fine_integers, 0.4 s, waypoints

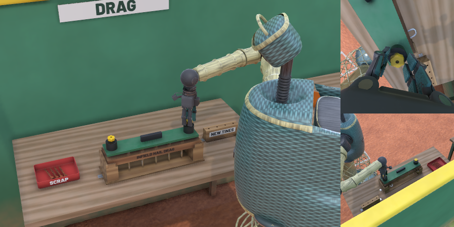R 487 -378 980, -1 0 -100, -8 -100 0, 44. Camera 27 1431 2116, 25 -82 -51, -96 -29 0
48704,-37751,97981,31377,-1268,-139,4423

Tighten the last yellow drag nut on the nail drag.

48641,-37747,97929,31217,3403,-137,427
